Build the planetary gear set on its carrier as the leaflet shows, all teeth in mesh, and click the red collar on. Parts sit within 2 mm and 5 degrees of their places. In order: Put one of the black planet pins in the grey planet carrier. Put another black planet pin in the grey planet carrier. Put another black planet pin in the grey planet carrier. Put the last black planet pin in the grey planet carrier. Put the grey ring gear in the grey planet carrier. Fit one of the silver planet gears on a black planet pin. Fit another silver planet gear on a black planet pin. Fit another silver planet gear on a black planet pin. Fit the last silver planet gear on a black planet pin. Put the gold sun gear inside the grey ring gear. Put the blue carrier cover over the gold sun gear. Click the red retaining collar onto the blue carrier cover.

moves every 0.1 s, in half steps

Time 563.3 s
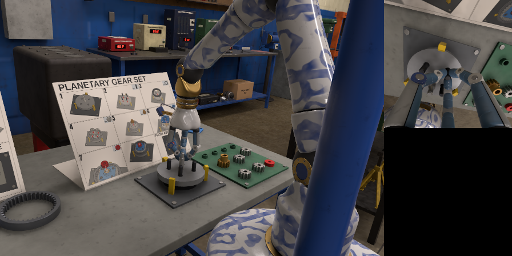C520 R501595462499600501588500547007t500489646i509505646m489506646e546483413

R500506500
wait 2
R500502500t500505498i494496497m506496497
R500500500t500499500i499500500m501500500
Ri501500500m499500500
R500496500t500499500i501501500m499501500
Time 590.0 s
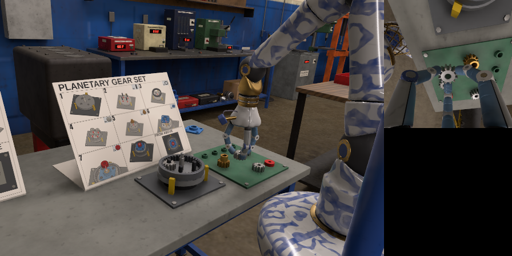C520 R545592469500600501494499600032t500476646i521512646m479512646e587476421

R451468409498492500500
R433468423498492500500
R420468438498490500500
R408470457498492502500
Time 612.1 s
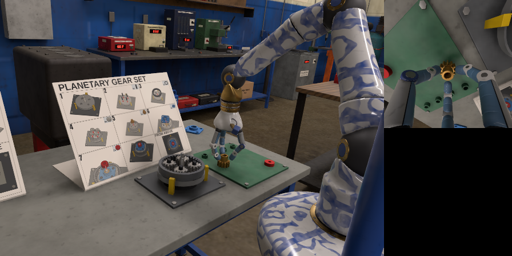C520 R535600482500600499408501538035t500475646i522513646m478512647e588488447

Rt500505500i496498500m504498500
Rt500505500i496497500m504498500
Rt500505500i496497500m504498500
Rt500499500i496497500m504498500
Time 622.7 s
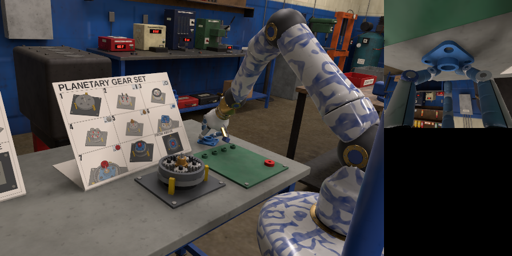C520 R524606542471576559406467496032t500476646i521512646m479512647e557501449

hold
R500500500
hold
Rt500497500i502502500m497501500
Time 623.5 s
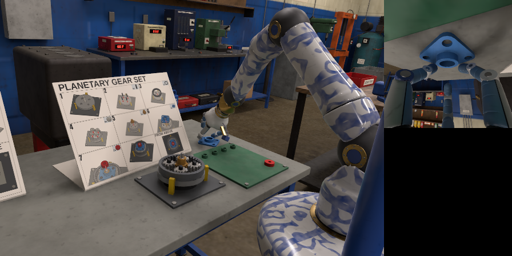C520 R523605543472576559405468496048t500468646i528516647m472516647e561500450

R503494494494502497500
R503492492490502497500e625504555
R508476499490504497500e618508546
R507474495490504499500
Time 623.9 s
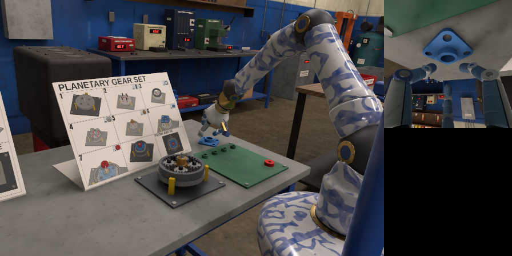C520 R525601542475579556405470500052t500466646i529517647m470517647e580500458

R501490488482506496500
R505498488473508491500
R507502489465510488500
R505504486463512488500
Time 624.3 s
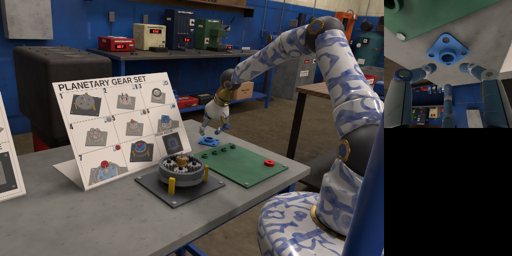C520 R526600539482589543404476510053t500466646i530517647m470517647e587504463

R501504490463512488500
R503504494463512488500
R502508496463512488500
R500510496465512488500
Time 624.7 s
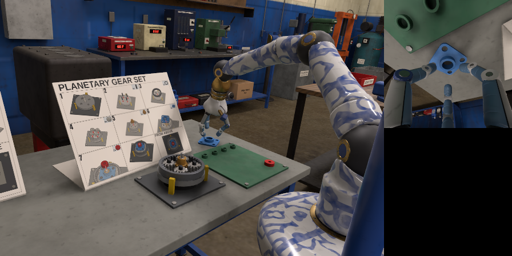C520 R527601537493598519404488524053t500466646i530517647m470517647e585514469

R498510496469512489500
R500512498473510491500
R500510500482506494500
hold
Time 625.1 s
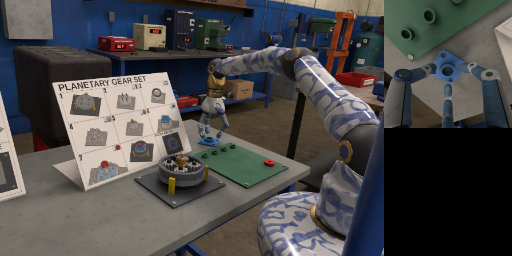C520 R527603536499600500405499532053t500466646i530517647m470517647e577525474

hold
hold
hold
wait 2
R502510502t500503500i497498500m504498500
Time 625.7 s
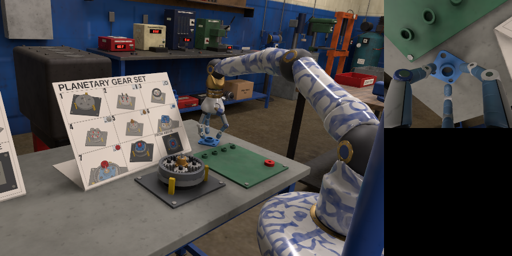C520 R527603536500600500405500532053t500466646i530517647m470517647e577525474

R502520502t500505500i496498500m505497500
R500522502i496498500m505497500
R500518500t500505500i496498500m505497500
Rt500504500i496498500m505497500
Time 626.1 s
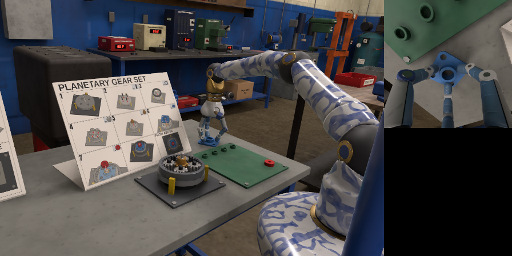C520 R527607536500600500405500532042t500471646i525515647m476514647e577527474

Rt500504500i496497500m505497500
R500500500t500504500i496497500m502499500
Rt500500501i499500500
Rt500506498i492496497m509495496
R500500500t500512495i485491493m517490492
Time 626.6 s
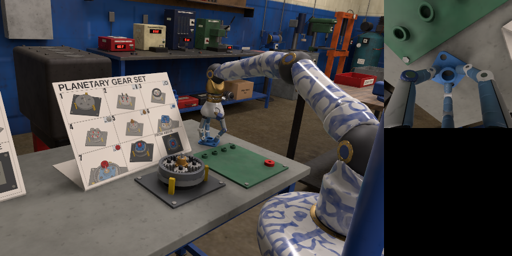C520 R527608536500600500405500532035t500474647i522513647m479513647e577527474

R500488500t500516492i479488489m522487488
R499472494500502500500m520488489
R499450474500508500500
R497436449500512500500t500515494i481488490
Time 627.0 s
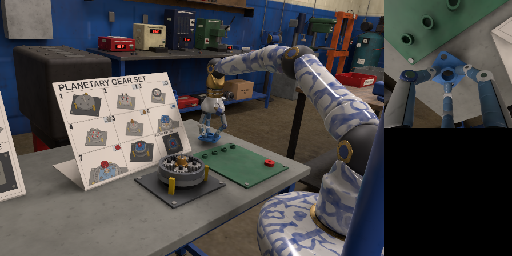C520 R527603534500600500406500534032t500476646i521513646m480511646e578523473

R498438421498514500500e532420465
R496450399498516500500e532416457
R495464391498516500500e527420448
R491470387498516500500e518426445
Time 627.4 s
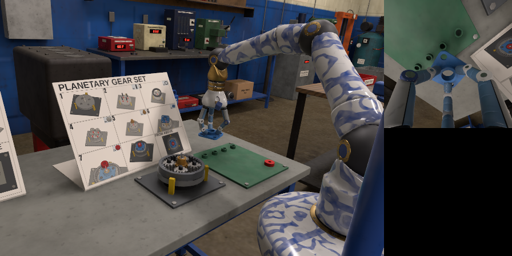C520 R526592513500600501411499545032t500476646i521512646m480511646e584505464

R485474386498516500500e508434444
R481474386498518500500e500440442
R473474387498518500500e492450443
R465474388496520500500e485456446
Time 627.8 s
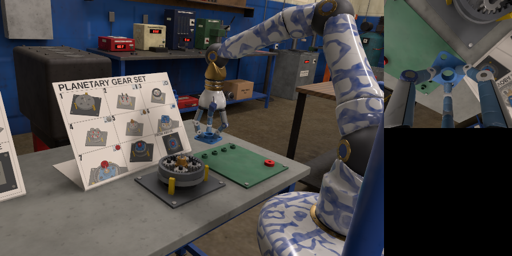C520 R521586490500600501417499556032t500476646i521512646m480511646e585492451

R457476391496520500500e479466452
R450476396498518500500
R446476398498514500500
R442476400498512500500
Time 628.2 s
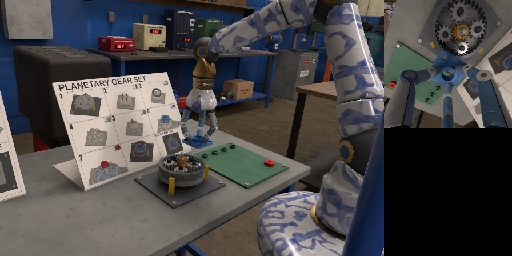C520 R512582471500600501424499565032t500476646i521512646m480511646e580485441

R443484408498512500500
R450492419498512500500
R466502442498510500500
R481510468498508500500
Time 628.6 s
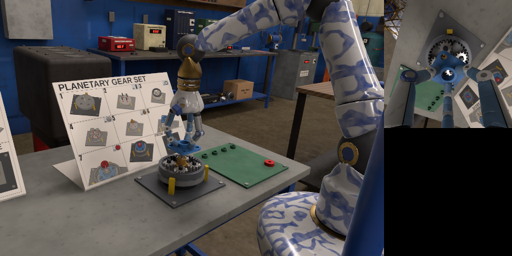C520 R501581454500600500430500572032t500476646i521512646m480511646e573484435

R493510487
hold
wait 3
R500498500m519490490
hold
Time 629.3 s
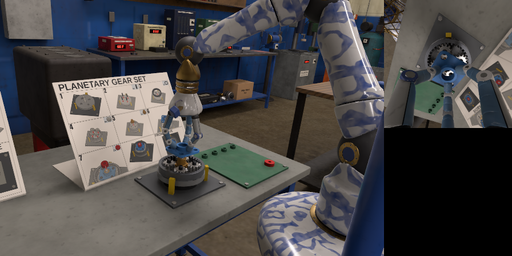C520 R501582453500600500431500573032t500476646i521512646m480511646e572484436

hold
hold
R500508502500496502500
R500518504502494502500
R502524504
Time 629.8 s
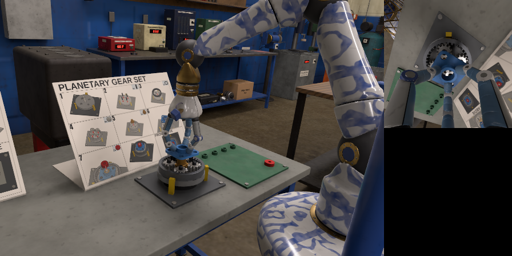C520 R501584453499600500429499571032t500476646i521512646m480512646e572485436

R500522500
R500518500
R500516500
R502516500e499508514
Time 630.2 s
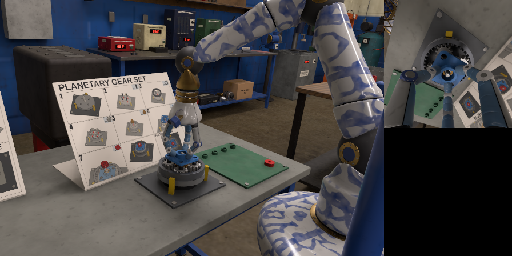C520 R501588453499600500429499571032t500476646i521512646m480512646e571486438

R500514500e499508512
R500512500
R500510500
R500508500
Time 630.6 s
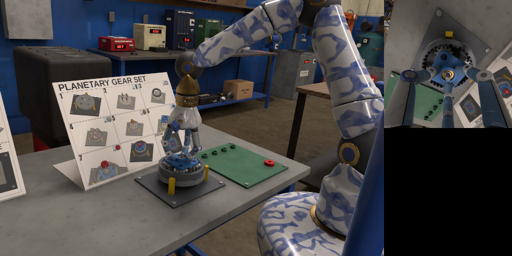C520 R501591453499600500429499571032t500476646i521512646m480512646e570487440

R500506500
R500504500
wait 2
Rt500508497i490493495m510494496
Rt500501500i499500500m501500500
R500498500t500499500i501500500m499500500
R500496500t500499500i501501500m499501500
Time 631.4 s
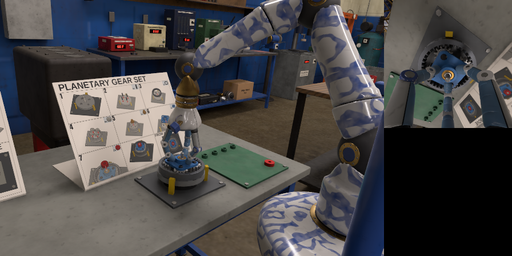C520 R501591453499600500429499571036t500474646i523513647m479512647e570488440

R500490500t500498500i501501500m499501500
R500482500t500498500i502501500m498501500
R500470500
R500462500m497502500
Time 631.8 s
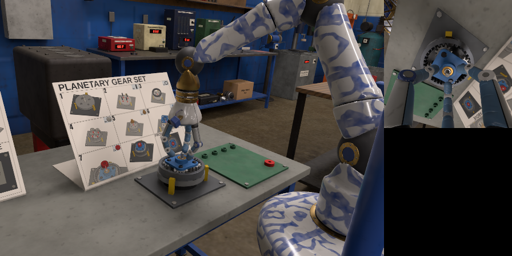C520 R501587453499600500429499571040t500472647i525514647m477513647e571486438

R502466500t500499500i501501500
R502476500t500499500m498501500
R500488500t500499500
hold
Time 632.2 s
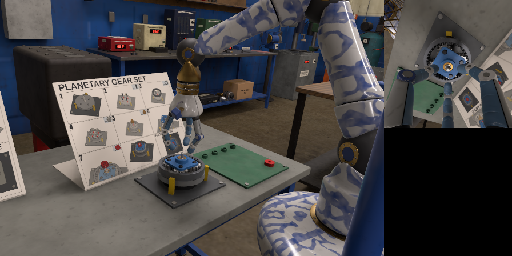C520 R501583453499600500429499571043t500471647i526515647m475515647e573485436

hold
hold
R510496505t500498500i502501500m498501500
R525492513
R550498525t500498500m498501500
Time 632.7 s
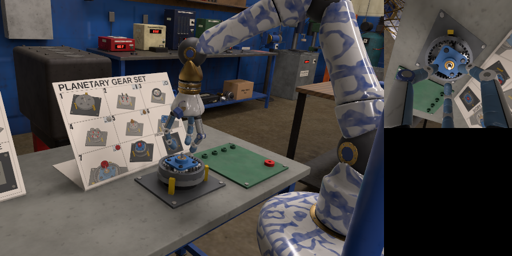C520 R503582454499600500429499571046t500469647i527516647m473515647e574484436

R573508535
R590518545
R597524550e551488493
R601526550e549492497
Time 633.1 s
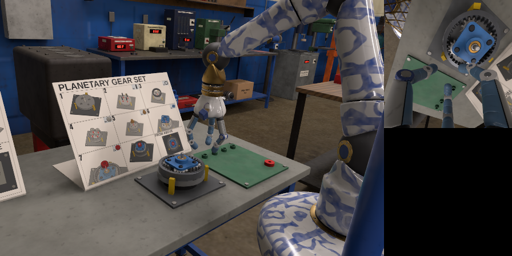C520 R520585463499600500429499571048t500468647i527516647m472516647e584481433

R601526550
R599526550
R599526550500498498500
R601528550
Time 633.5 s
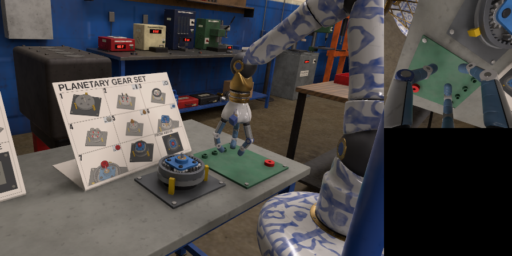C520 R541591473499600500429499570048t500468647i527516647m472516647e593480432

R601528550
R599528550
R598528548e542512518
R594528546e542514520
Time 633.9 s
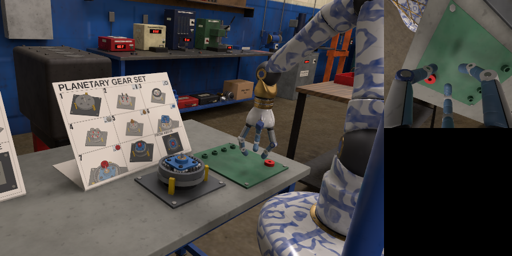C520 R562597483499600499429500570048t500468647i527516647m472516647e601481435

R582528540e536516522
R557526528e524514519
R534520518e515510516
R513510507e503506508
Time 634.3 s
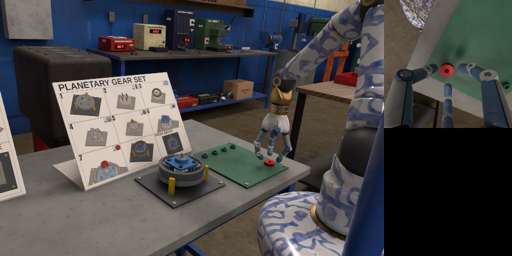C520 R575602489499600499429500570048t500468647i527516647m472516647e607484439

R504504502e500502502
Re498500500
hold
hold
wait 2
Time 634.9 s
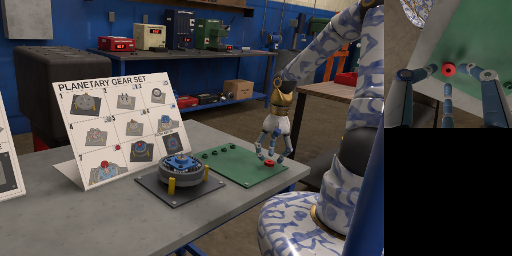C520 R576603490500600500429500570048t500468647i527516647m472516647e607484440

R498510498t500505500i495497500m505497500
R496520496
R496522498t500505500m505497500
R498518498t500505500i495497500m505497500
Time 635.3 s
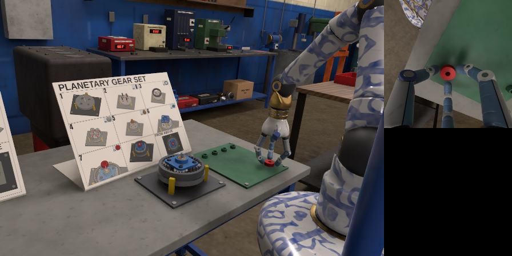C520 R575606489500600500429500570038t500473647i523514647m477513647e607486442

R500510498t500505500i495497500m505497500
Rt500505500i495497500m505497500
Rt500501500i498499500m501500500
Rt500511495i486492492m514492492
